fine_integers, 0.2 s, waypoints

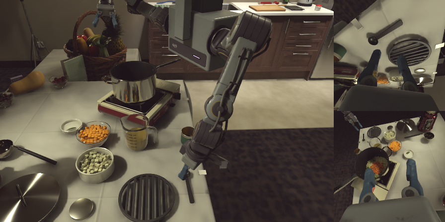R 341 -245 389, 41 70 -59, 89 -45 9, 72. L 371 415 110, 9 -25 -96, 96 29 1, 37. Base. Camera 694 784 669, -45 -68 -57, -84 55 1
34083,-24514,38937,-20872,-13450,-11333,7200,37147,41502,10995,17334,23341,-2234,3691,0,0,0

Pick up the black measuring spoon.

34087,-24515,38942,-20869,-13450,-11335,7200,36937,41876,9890,19696,21046,-3043,3691,-3,2,0
